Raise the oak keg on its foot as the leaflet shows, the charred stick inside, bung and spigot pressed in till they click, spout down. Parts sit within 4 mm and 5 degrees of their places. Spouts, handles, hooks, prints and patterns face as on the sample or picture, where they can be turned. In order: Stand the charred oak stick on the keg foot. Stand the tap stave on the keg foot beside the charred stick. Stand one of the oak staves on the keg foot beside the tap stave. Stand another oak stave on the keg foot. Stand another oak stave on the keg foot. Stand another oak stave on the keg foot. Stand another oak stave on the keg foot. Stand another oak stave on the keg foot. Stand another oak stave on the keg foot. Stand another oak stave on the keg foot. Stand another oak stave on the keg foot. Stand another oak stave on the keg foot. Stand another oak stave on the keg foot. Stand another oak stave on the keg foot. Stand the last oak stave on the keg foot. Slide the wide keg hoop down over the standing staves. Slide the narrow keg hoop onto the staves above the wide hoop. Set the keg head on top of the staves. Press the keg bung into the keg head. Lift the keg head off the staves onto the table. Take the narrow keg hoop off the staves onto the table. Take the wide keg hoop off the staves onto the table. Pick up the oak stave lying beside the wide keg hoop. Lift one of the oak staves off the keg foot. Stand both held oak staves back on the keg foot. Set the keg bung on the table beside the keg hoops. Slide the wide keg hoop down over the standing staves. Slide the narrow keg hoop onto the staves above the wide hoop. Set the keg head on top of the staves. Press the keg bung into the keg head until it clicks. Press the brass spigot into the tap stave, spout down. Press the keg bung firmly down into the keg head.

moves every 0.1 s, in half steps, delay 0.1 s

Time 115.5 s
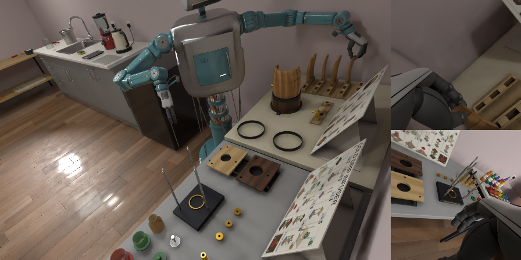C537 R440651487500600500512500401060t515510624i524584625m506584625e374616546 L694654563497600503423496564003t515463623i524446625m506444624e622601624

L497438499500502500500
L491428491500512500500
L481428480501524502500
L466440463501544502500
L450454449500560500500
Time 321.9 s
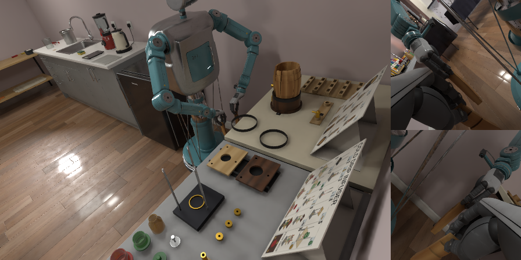C537 R498729559517599501570487570003t515537623i524555626m506555625e429639510 L524729585497598482571514569003t515462624i523445625m506445625e572632645

R499510503 L501512502
L500504500
hold
hold
R500500500
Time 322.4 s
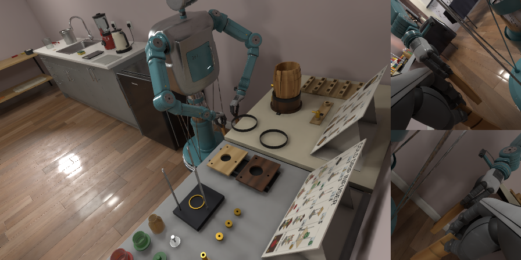C537 R498732560517598500570487570003t515537624i524555626m506555625e429640511 L524732585497598483571514569003t515462624i523445625m506445625e572632644

R500504500 L500504500
R500512500e504510498 L500512500e500514504
R500522500e502522495 L500520500e501528511
R500530500t511550464e499532494 L499530503e503538514
R500534500e497540495 L500536500e503546514
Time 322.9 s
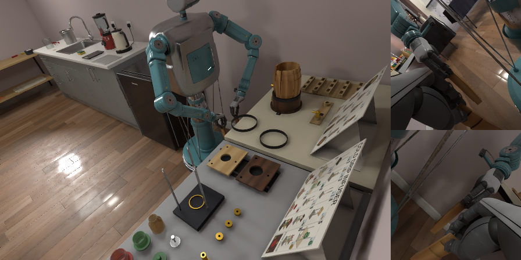C537 R498737560517598500570487570003t516537624i524555626m506555625e430644510 L524737585497598483571514569003t515462624i523445625m506445625e572637645

R500542500502500499500e496546497 L500542500e503552510
R500550500e499550498 L500550500e503552501
R500554500e502552499 L500554500e502552495
R500548500e499550498 L500548500e502552504
R500542500e496548497 L500542500e502552513
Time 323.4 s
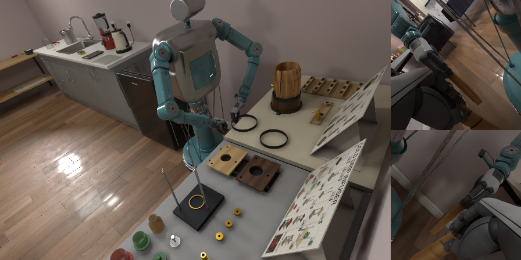C537 R498750560518598501570487570003t516537624i524555626m506555625e430657510 L524750585497598483571514569003t515462624i523445625m506445625e572651645

R498540501e496546497 L500540500e497554521
R498538501e496546496 L498538501e502548513
R500540500e496546496 L503540501500500500500e506544504
R500540500e496548496 L504538498e506544504
R500542500e498548496 L502542499e504548507
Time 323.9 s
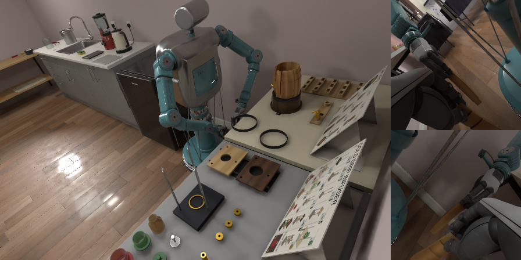C537 R498760560518598501570487570003t516537624i524555626m506555625e429670509 L524760585497598483571514569003t515462624i523445625m506445625e573663648

R500540500e498548496 L498542501e502550508
R500540500e496548496 L500540500e504548507
R500542500501500502500e496550497 L500542500e504550507
R500542500e496550497 L500542500e502550508
R500540500e496548496 L498540501e503548510
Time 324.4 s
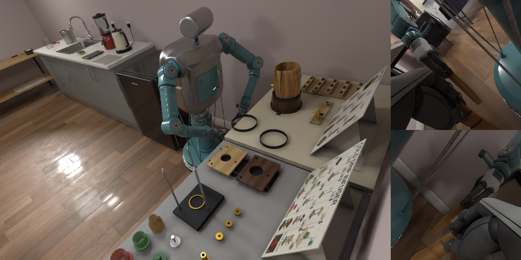C537 R498771560517599502570487570003t516537624i524555626m506555625e428682508 L524771585497598483571514569003t515462624i523445625m506445625e573677650

R500542500e496548497 L500542500e504548507
R498542501e496548497 L500542500e504548507
R500542500e496548497 L500542500e503548505
R500540500e496548497 L500540500e502548508
R500542500e496548497 L500542500e502548508
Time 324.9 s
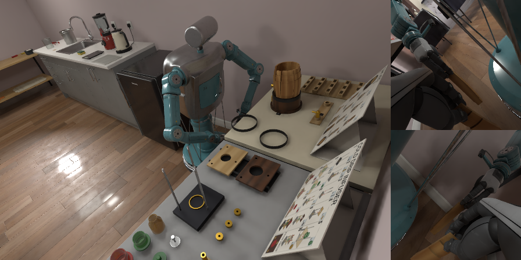C537 R497782560517599502570487570003t516537624i524555626m506555625e427695507 L524782585497598483571514569003t515462624i523445625m506445625e574689651

R500542500e496548497 L500542500e503548505
R500542500e496548497 L500540500e503548505
R500542500e496548497 L500542500e503548505
R502542499e497548499 L500544500e502548504
R500542500e497548499 L500542500e502546504
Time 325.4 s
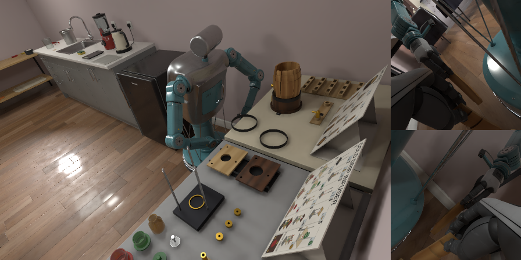C537 R498794560517599502570487570003t516537624i524555626m506555625e427708506 L524794585497598483571514569003t515462624i523445625m506445625e575702653

R500538500e495546498 L502538499e503544505
R500540500499500498500e496546497 L502540499e503546505
R502540499e497546499 L500542500e502546504
R502538499e495544498 L500538500e503544505
R500530500t509550464m498475484e492542497 L502530499e504540509
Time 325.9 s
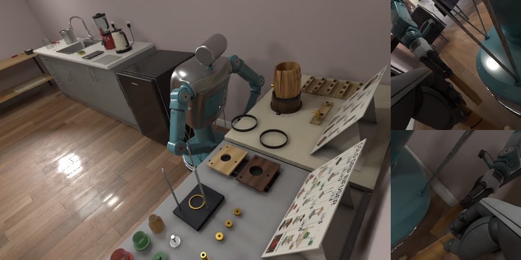C537 R498804560518598501570487570003t516537624i524555626m506555625e426720505 L524804585497598483571514569003t515462624i523445625m506445625e576714654

R500522500e494534496 L502522499499500498500e504532507
R501514497e497520499 L502514499e502518504
R504506498499500498500
R500502500 L500502500
hold
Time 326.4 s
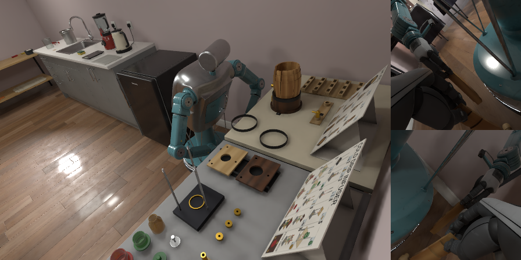C537 R498807559518598501570486570003t516537624i524555626m506555625e425725505 L524807585498598482571514569003t515462624i523445625m506445625e576719655

hold
hold
R501506502 L500506500
R501512502 L499512498
R501524502500502500500 L501524497498504501500
R501536502499504498500 L502534495
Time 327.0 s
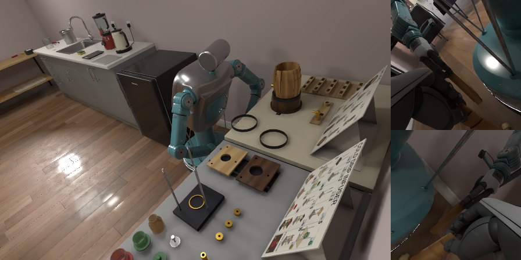C537 R498809560518598501570486570003t516537624i524555626m506555625e425726506 L524809585497598482571514569003t515462624i523445625m506445625e576720652

R502548504499506498500 L504548494497506499500
R503556505499506498500 L501556493497508499500
R504562504499508498500 L503562492498508501500
R504564504500508496500 L503566492498508501500
R503564505500508496500 L504564494497508499500
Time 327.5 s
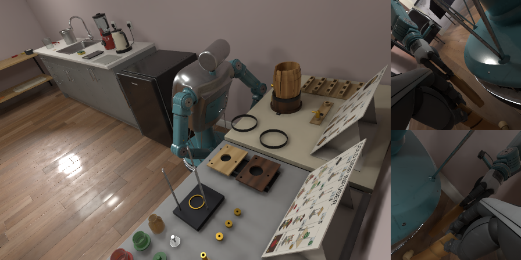C537 R499823561520598499574486566003t516537624i524555626m506555625e429731516 L525823583496598480575516564003t515462624i523445625m506445625e576724637

R503562505499506498500 L504560494497508499500
R503552505499506498500 L502552495498506501500
R502540504 L504542494498504501500
R501526502500504500500 L503528496498504501500
R503516501 L499516498
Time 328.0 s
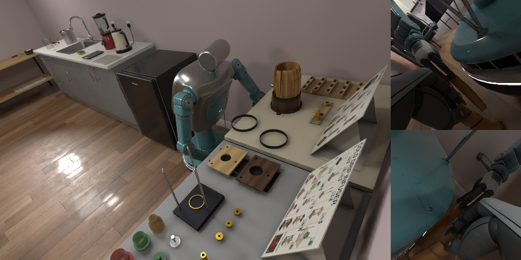C537 R500837562522598498577484562003t516537624i524555626m506555625e437736525 L526837581494597478579518559003t515462624i523445625m506445625e569729624

R501508502
L500502500
hold
L500500500
hold
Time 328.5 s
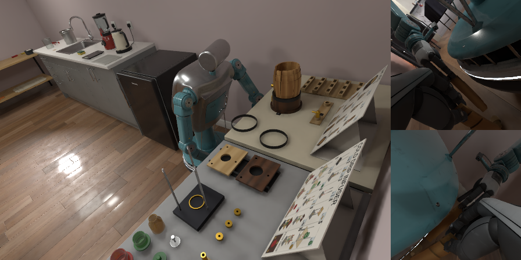C537 R500838562522598498577484561003t516537624i524555626m506555625e438736526 L526838581494597478579518558003t515462624i523445625m506445625e568730623

R500504500 L500504500
R500508500 L500508500
R501506502 L499514498500502500500
L499516498
R500502500 L499510498
hold
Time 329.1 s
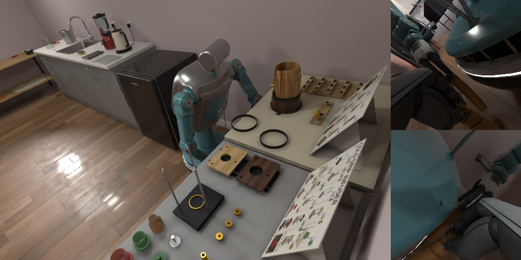C537 R500840562522598498577484561003t516537624i524555626m506555625e439736527 L526841580494597478580518558003t515462624i523445625m506445625e564731621

R500500500
hold
hold
R503502496503502501500 L498500501500502500500
R506502495505502502500 L498502501
R511504490509502505500 L499502498500502500500
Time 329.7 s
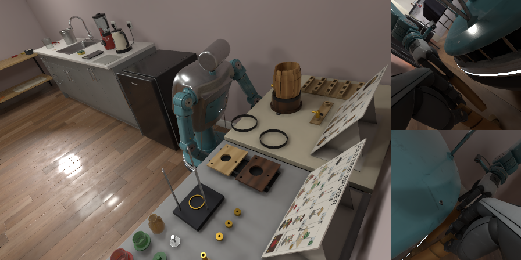C537 R500840562521598499578484560003t516537624i524555626m506555625e440736526 L525841580494597478580518557003t515462624i523445625m506445625e564731620

R514506488510504506500
R512506488510504506500 L500502500502502499500
R507504492
Lt508452467i493529482m498527481
R502500499501500502500
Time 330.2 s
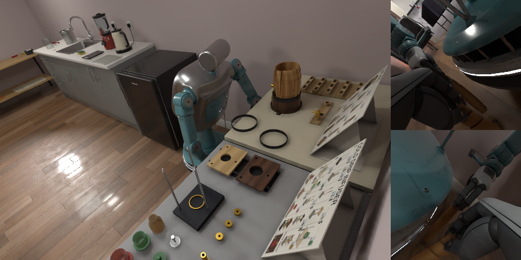C537 R503841559518598505580483558003t516537624i524555626m506555625e446736523 L525842580494598479581518556003t515463624i523445625m506445625e564732619

hold
hold
R501504502t508549464 L499504498
R501510502 L497510499
R504518503 L495518498
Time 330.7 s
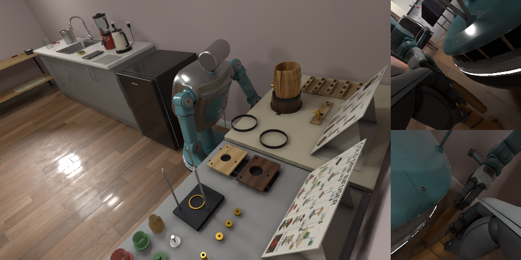C537 R503842559517598506580483557003t515537623i524555626m506555625e448736524 L525842580494597479581518556003t515463624i524446625m506445625e562732619

R506522504 L495522498
R505518502 L496518497
R503512501 L496512497
hold
L500502500
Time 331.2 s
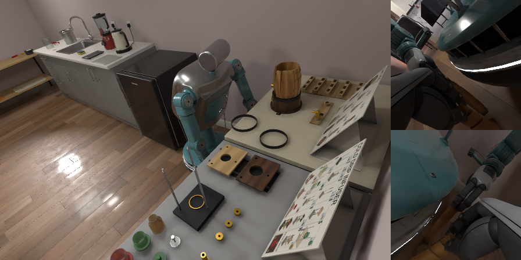C537 R504846560517598506580483558003t515537623i524555626m506555625e454737529 L524847580493597479581518556003t515463624i524446625m506445625e553735616

hold
hold
hold
R501500502 L497500499
R504500504 L495500498e496504506
R505500506 L494500496e496504506
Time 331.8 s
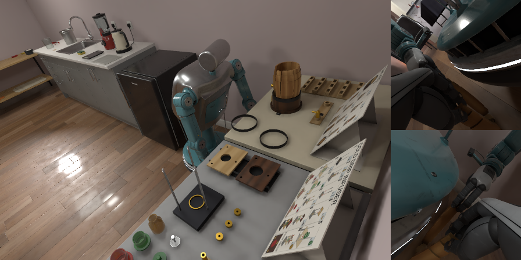C537 R504846560517598506580483557003t515537623i524555626m506555625e454737529 L524847579493597479581518556003t515463624i524446625m506445625e553735616

R506500504 L496500496e497502504
R506500504 L496500496e499502498
R506500504 L496500497498500501500
L496498497
hold
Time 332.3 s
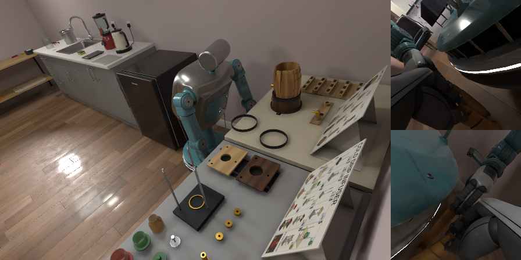C537 R506846561517598506580483557003t515538623i524555626m506555625e455737530 L523847579493597478581518556003t515463624i524446625m506445625e552735617

hold
hold
R500500500
R501500502 L499500498
R504500503
R504500503 L496500497498502501500
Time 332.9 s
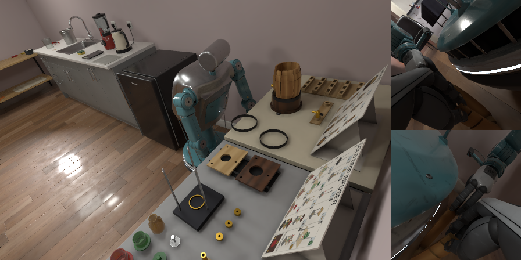C537 R506846562517598506580483557003t515538623i524555626m506555625e455737531 L522847578493597478581518556003t515463624i524446625m506445625e552735616

L496500497
R503500501502500499500t509549465i492469481m498474482 L496500497
hold
R501498502
hold
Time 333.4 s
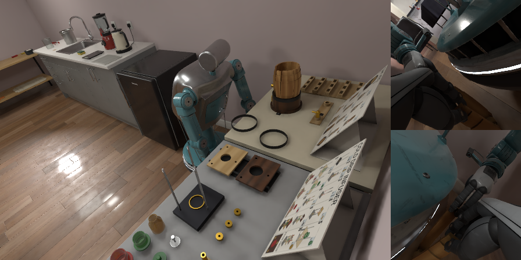C537 R507846562517598506580482557003t515538623i524555626m506555625e456737531 L522847578493597478581519555003t515463624i524446625m506445625e551736616

hold
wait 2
R500498500 L500498500
R500496500 L500496500
R500492500 L500492500
R500490500501500497500 L500488500
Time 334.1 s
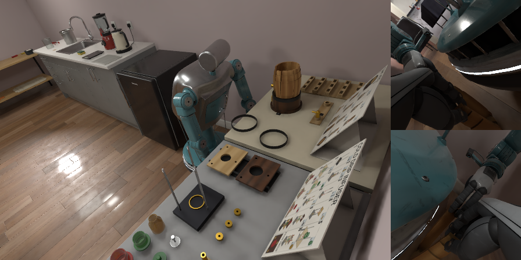C537 R506846562517598506580483557003t515538623i524555626m506555625e455737529 L522846578493597478581519555003t515463624i524446625m506445625e553735617

R499488498 L502488499498500501500
R500486500 L500488500
R500490500 L500490500
R500494500 L500492500
hold
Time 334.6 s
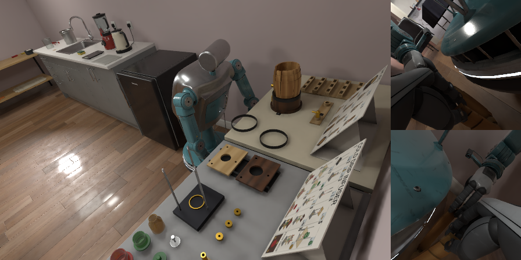C537 R506843562518598506580482557003t515538623i524555626m506555625e451737526 L522843578493597477581519555003t515463624i524446625m506445625e559734619

hold
hold
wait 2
R500496500 L500496500
R500492500 L500494500
R498488501 L500488500
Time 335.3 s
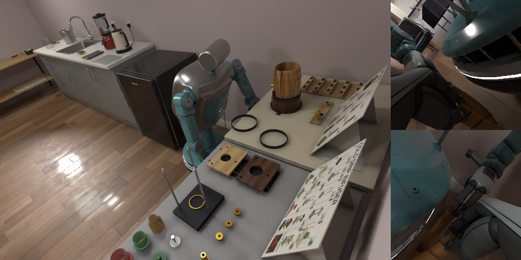C537 R506842562518598506580482557003t515538623i524555626m506555625e450737525 L522842578493597477581519555003t515463624i524446625m506445625e560733619

R498484501 L500484500
R500480500 L500478500
R500476500 L500476500
R501474502 L500474500
R498472501 L500472500499500503500
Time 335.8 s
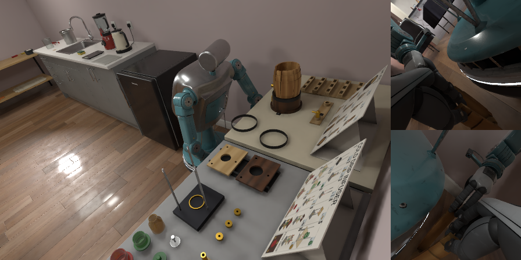C537 R506836562518598506580482557003t515538623i524555626m506555625e444736521 L522837578493597477581519555003t515463624i524446625m506445625e567730623

R500472500 L500472500
R500474500 L500474500
R500478500 L500478500500500500500
R500480500 L500482500t509452467i492530481
R500486500t510548466m498473481 L499486498
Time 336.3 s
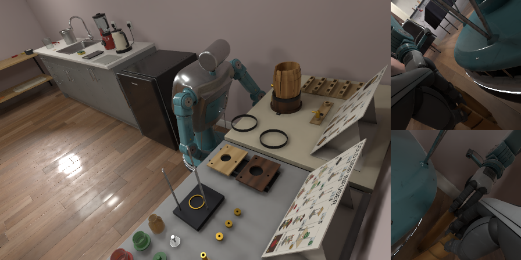C537 R506829562518598506580482557003t515538623i524555626m506555625e439734517 L522830578492597477581520555003t515463624i524446625m506445625e572728627

R500492500 L500492500
R500496500 L500496500
hold
hold
hold
hold
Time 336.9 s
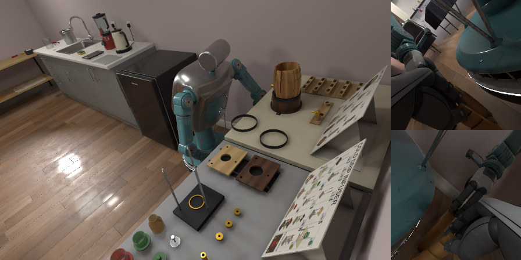C537 R506829562518598506580482557003t515538623i524555626m506555625e438734517 L522830578492597477581520555003t515463624i524446625m506445625e573727627

L500498500
R500496500 L500494500
R500492500500498500500 L500492500500498500500
R498486501499496498500 L497486499500496500500
R498480501499496498500 L496480500501496502500
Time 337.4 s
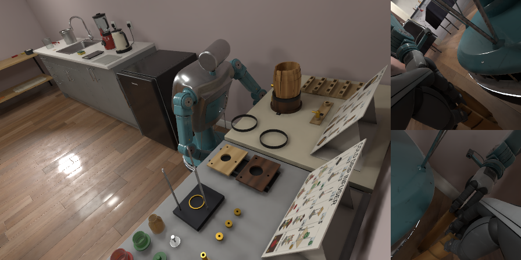C537 R506827562518598506579482558003t515538623i524555626m506555625e438733516 L522828578493597477580519557003t515463624i524446625m506445625e574726629

R497474499499494498500 L497474499501496502500
R497472499499494498500 L497472499501494502500
R497470499500494500500 L497470499500494500500
R497470499500494500500 L497468499500494500500
R497468499501494497500 L497468499501494502500
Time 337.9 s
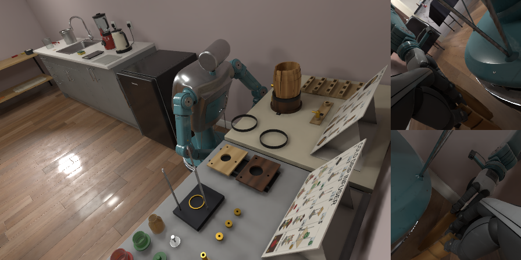C537 R506820562519598506576482563003t516538623i524555626m506555625e435730510 L521820577493597478577519561003t515463624i524446625m506445625e577724636

R496470500499494498500 L496470500501494502500
R497470499499494498500 L497470499501494502500
R497470499499494498500 L497470499501494502500
R497474499500494500500 L497472499501494502500
R497478499500494500500 L496476497500494500500
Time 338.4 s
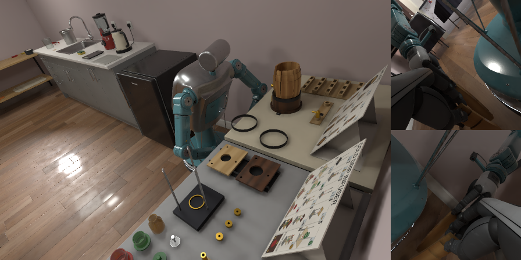C537 R505812561519598507572481567003t516538623i524555626m506555625e433727505 L520812577493597479573520565003t515463624i524446625m506445625e577722642

R499484498 L497484499500496500500
R499490498500498500500 L498490501
R498496501 L500496500
hold
hold
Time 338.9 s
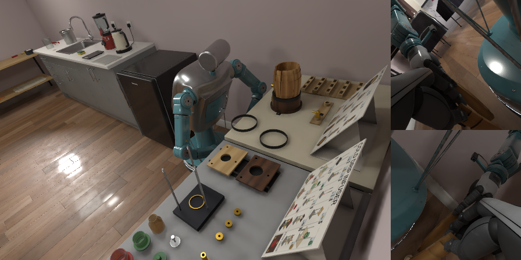C537 R504810561519598507571481568003t516538623i524555626m506555625e433726503 L520810577493597478572520566003t515463624i524446625m506445625e577722645

hold
hold
hold
hold
R503504501 L501502502
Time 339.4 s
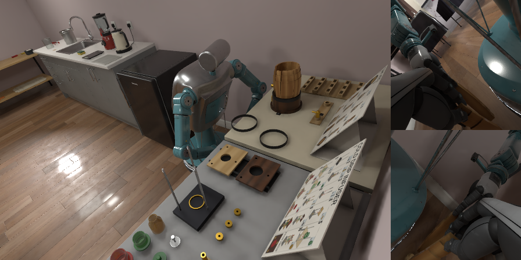C537 R504810561519598507571481568003t516538623i524555626m506555625e433726503 L520810577493597478572520566003t515463624i524446625m506445625e577722645

R505508502497500499500 L504508504
R508516503i491468480m498473481 L510516506500498500500
R509524505499498498500 L515524508
R514530506499498498500 L521532512499498498500
R517536507 L527538514
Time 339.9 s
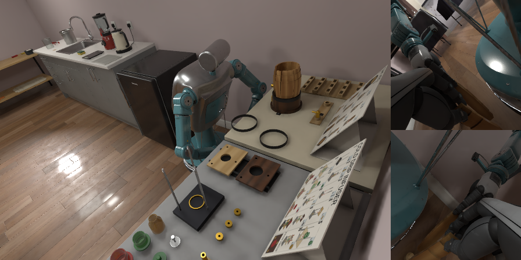C537 R507815562520598506570481569003t516537623i524555626m506555625e437728506 L523815579494597478571520567003t515463624i524446625m506445625e577722644

R520542508498498496500 L528542515497498499500
R521544507 L530544516
R521546507496498497500 L531546518499496498500
R522544509496498497500 L530546516
R521542510 L528544515499498498500
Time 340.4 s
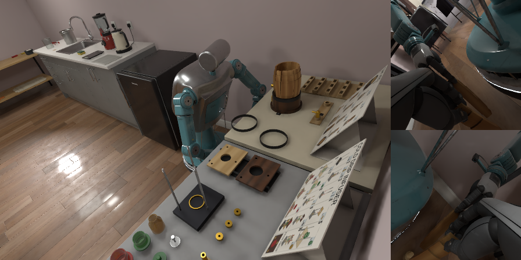C537 R512826565523597504568481571003t516537623i524555626m506555625e447733513 L531827583495597477570520568003t516463624i524446625m506445625e575725640

R519540506497500499500 L527542514497498499500
R516536505496500497500 L522536513
R512528505 L519528511499498498500
R509518505 L512518507
R505510502 L506512504
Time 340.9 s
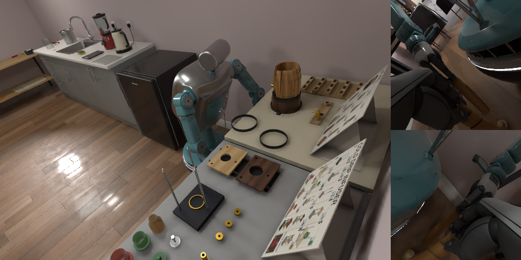C537 R516835566524597503568481571003t516537623i524555626m506555625e455735521 L536835586496597475569520569003t516463624i524446625m506445625e571728637

R503506501500498500500 L504506503
hold
hold
hold
R500504500 L500504500
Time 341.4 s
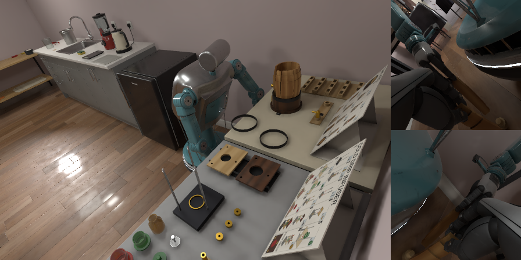C537 R517836566524597503567481572003t516537623i524555626m506555625e456735522 L537836587497597475569520569003t516463624i524446625m506445625e571728636

R500510500 L497510499
R500518504 L496518500498500501500
R500524504 L497524499
R503526505 L497528499
R504526503501500497500 L496526497498500501500
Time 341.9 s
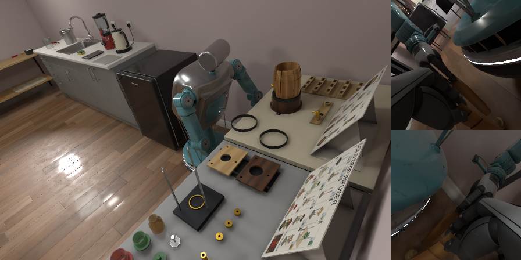C537 R517840567524597503567481572003t516537623i524555626m506555625e461736528 L536841586496597474569521569003t516463624i524446625m506445625e565732632

R502520504 L497520499
R501512502 L497512499
L500506500
hold
hold
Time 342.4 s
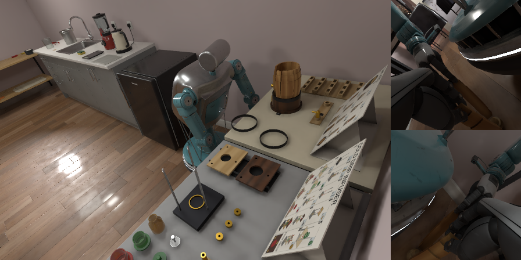C537 R517843567525597504567480572003t516537623i524555626m506555625e465736535 L536844586496596474569522569003t516463624i524446625m506445625e560734629

hold
L499500498
R503500501 L499500498501500502500
R504500504 L496502497t508452468i492531480
R505500506 L496502496498500501500
R505502506 L495500494
R507500505 L496500496498500501500
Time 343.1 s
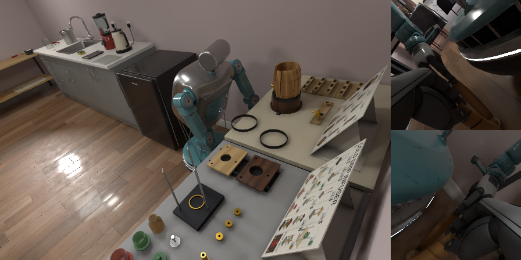C537 R518843568525597504567480572003t516537623i524555626m506555625e467736537 L535844585495596473569523569003t515463624i524446625m506445625e558734627

R504500504502500499500 L496500497
R503500501 L497500499
R501500502 L499500498
hold
hold
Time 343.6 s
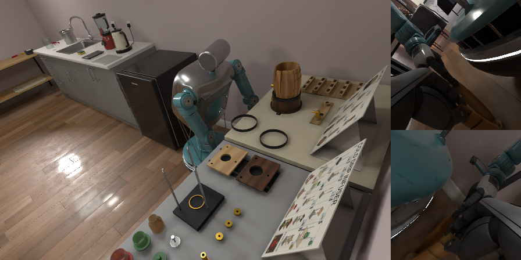C537 R519844569526597504567479571003t516538623i524555626m506555625e468736539 L534844585494596473569523569003t515463624i524446625m506445625e558734627

hold
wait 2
L500498500499502503500
R499498498 L499498498
R496496497 L496496496
R493496495503500501500 L490496494501500502500
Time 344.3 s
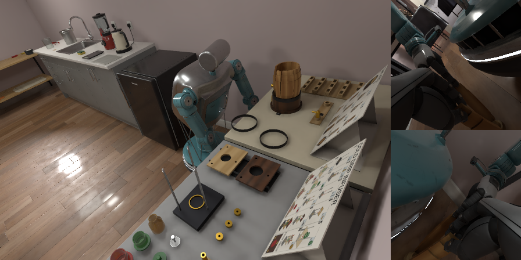C537 R519843569526597504567479571003t516538623i524555626m506555625e467736537 L534844584493596473569524568003t515463624i524446625m506445625e558734627

R489496492504500503500 L489496492
R485496492504500503500t510548467m497472480 L487496491504500503500
R482498491504500503500 L484496490504500504500
R484498490504500503500 L484498490
R484498490504500503500 L481500489502500504500
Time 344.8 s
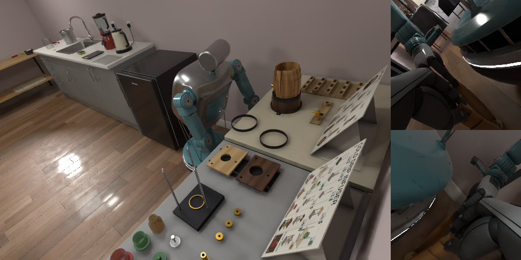C537 R515843567523597507567479571003t516537623i524555626m507555625e463736531 L530843582491597476569524569003t515463624i524446625m506445625e559734626

R483500488504500504500 L481500489503500505500
R483500488504500504500 L484498490503500505500
R483498488504500503500 L484498490504500503500
R484498490504500503500 L483498488504500503500
R484500490504500503500 L483498488503500505500
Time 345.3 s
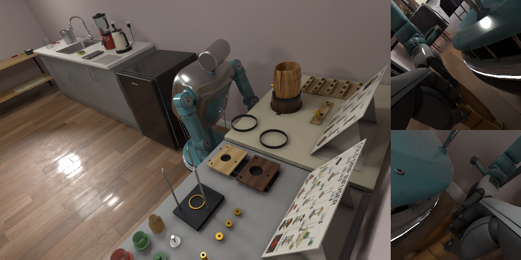C537 R510842564519598510568479570003t516537623i524555626m507555625e461736526 L525843579488597479568524570003t515463624i524446625m506445625e557735623

R484500490505500502500 L483500488503500505500
R484498490504500504500 L483500488504500503500
R483500488504500504500 L483498488504500503500
R484500490504500503500 L484498490503500505500
R486500489504500503500 L484500490503500505500
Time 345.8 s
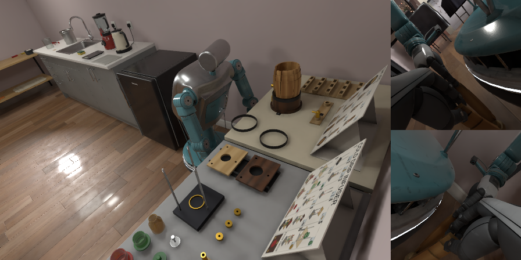C537 R505842561516598514569479569003t516537623i524555626m507555625e459735523 L521843576484597482567524571003t515463624i524446625m506445625e555735620

R489498492 L487500491
R490500494503500501500 L490500494501500502500
hold
hold
hold
